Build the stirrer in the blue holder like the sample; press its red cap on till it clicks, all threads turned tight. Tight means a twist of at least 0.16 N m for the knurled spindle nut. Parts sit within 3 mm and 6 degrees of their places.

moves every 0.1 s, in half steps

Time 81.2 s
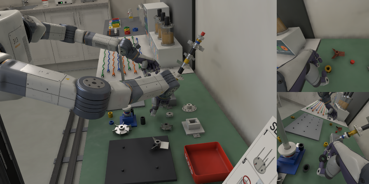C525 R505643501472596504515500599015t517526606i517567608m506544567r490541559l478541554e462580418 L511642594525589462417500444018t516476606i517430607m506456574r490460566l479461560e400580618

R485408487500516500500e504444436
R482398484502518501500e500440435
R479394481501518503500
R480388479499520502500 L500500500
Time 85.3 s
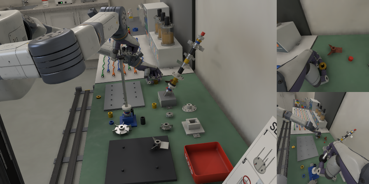C525 R478583497472594520558500581014t517526606i517567608m507544567r490542559l479541554e455541388 L513652590525589462417500444012t517472606i517435608m506456568r490460560l479460554e403586614

R500562500
R500580500e504534501 Lm500499499r500499498l500499499
R500588500e503536499
R500588500e503538499
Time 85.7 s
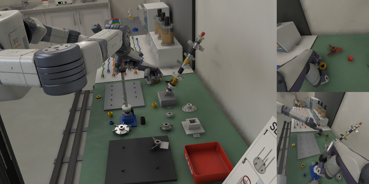C525 R478597497470593521558501581014t517526606i517567608m507544567r490542559l479541554e456548387 L513652590525589462417500444012t517472606i517435608m506455566r490459558l478459553e403586614

R500588500e505540504
R500588500
R500588500
R500586500
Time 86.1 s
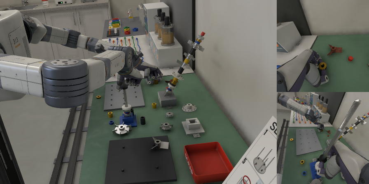C525 R478615497470593521558501581014t517526606i517567608m507544567r490542559l479541554e456557388 L513652590525589462417500444012t517472606i517435608m506455566r490458558l478459553e403586614

R500582500
R500572500e501532509
R500556500
R502540501
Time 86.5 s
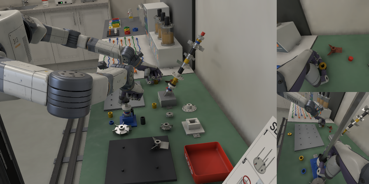C525 R478629497470593521558501581014t517526606i517567608m507544567r490542559l479541554e457564390 L513652590525589462417500444012t517472606i517435608m506455566r490458558l478459553e403586614

R500528500
R500520500t500500499i500498499r500500501
R500512500t500501500i500499500r500500501
Rt500499500i500501500r500500499
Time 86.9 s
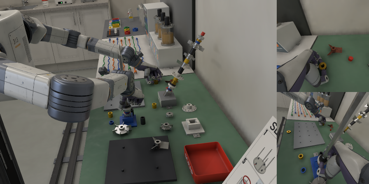C525 R478634497470593521558501581015t517526606i517567608m507544567r490542560l479541554e457567390 L513652590525589462417500444012t517472606i517435608m506455566r490458558l478459553e403586614

Rt500497500i500503500r500500499
R500500500t500496501i500504500
Rt500497500
Rt500499500
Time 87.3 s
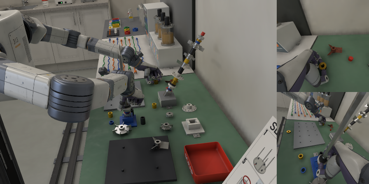C525 R478634497470593521558501581021t517522606i517571608m507544567r490542559l479541554e457567390 L513652590525589462417500444012t517472606i517435608m506455566r490458558l478459553e403586614

Rm500500502r500500502l500500501
Rt499500500m500500504l500499502
Rm500500505l500500503
Rm500500504r500500502l500500502
Rl500500502
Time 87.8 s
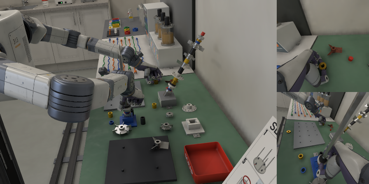C525 R478634497470593521558501581021t517522606i517571608m507544573r490542562l478540557e457567390 L513652590525589462417500444012t517472606i517435608m506455566r490458558l478459553e403586614

Rm500500502r499500502
Rr499500502l500500501
R505496497l500500501 L500496500t501495498i501506497m500500499
R511486491 L500488500i501507497m500500498r500499499l500500499
R524476483r500499501 L500476500t501494498
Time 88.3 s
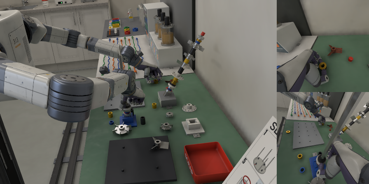C525 R480632496470593521558501581021t517522606i517571608m507544574r490542564l478540559e456566390 L513650590525589463417500444012t518472606i517435608m506455564r490458558l478459552e403585614

R535472476l501499501 L501464498501506498500i501507497m500500498r499499498l500500498
R548474475502504501500t500501500i500498499r500499502 L497452491500510500500
R561480482501510503500t500504499i500496498m500500498r500499500l501499500 L493442481500516500500
R575488497501518503500t500501500i500499500m499500500r500500501l501500500e510492516 L487430462500520500500
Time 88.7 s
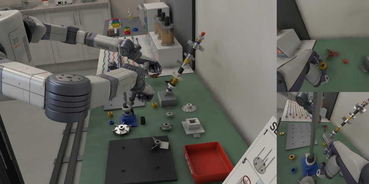C525 R490627492470593523562501579017t517524606i517569607m507544573r490540565l479539559e456565388 L513640587522589461413500451011t518472606i518435607m506455563r489457556l478459551e402581617

R586500513501526503500t500503499i500497499m500500499r500500499l500500499e518500535 L480426443500526500500
R598510523504532501500t500499500i500500501m500500501r500500501l500500501e523504547 L475422427498528499500
R607514528506536502500t500502500i500497500m500500499r500500499l500500499e525508559 L471422419498530499500
R612514530504540501500t500500501i500500501m500500501r500500501l500500501 L473420416499530502500
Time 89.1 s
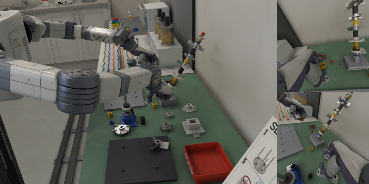C525 R510629497474591531577500563016t517525606i517567607m506544573r490540565l479539559e460565397 L507625573515589457405501468011t518472606i518435607m506455563r489457556l478459551e401576619

R610514531504540501500t500503500i500497499m500500499r500500499l500500499 L472418417499530502500
R612516532504540501500t501501500i500501500m500500501r500500501l500500501 L473416416500530500500
R610516531504540501500 L472418417500530500500e517478499
R604514529504538501500 L473420416500530500500e525480495
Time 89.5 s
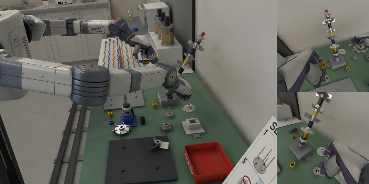C525 R532632503482590539591500540014t517526606i517568607m506544574r490540566l478539560e464568412 L501609556506589456401500488011t518472606i518435607m506455563r489457556l478459551e403572619

R598514529504536499500 L473418416499530502500e530482493
R579520528504530499500 L473418416497530501500
R556530529503520499500 L473418416498532499500
R534536526500512500500 L471420415500532500500
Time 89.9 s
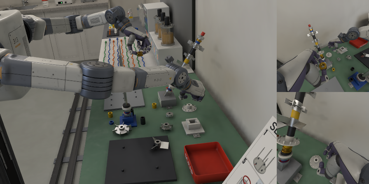C525 R546636508489589544597500524015t517526606i517568607m506544574r490540566l478539560e465573429 L495593539496589455400500509011t518472606i518435607m506455563r489457556l478459551e410569617

R516536522 L472418417500530500500
R506526514 L473418416499530502500
L473418416499530502500
L473420416500530500500
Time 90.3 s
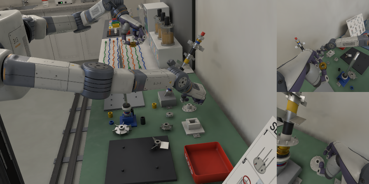C525 R547640511489589544597500523015t517526606i517568607m506544574r490540566l478539560e463577438 L489576523486589457404500530011t518472606i518435607m506455563r489457556l478459551e421565611

L472422417500528500500e558468462
L473436422500524500500
L474454431500516500500
L477476442
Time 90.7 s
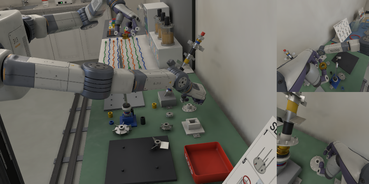C525 R547640511490589544597500523015t517526606i517568607m506544574r490540566l478539560e463577438 L484565508481589460410500543011t518472606i518435607m506455563r489457556l478459551e432560603

L480488458498504499500
L487496475
L494498487
hold
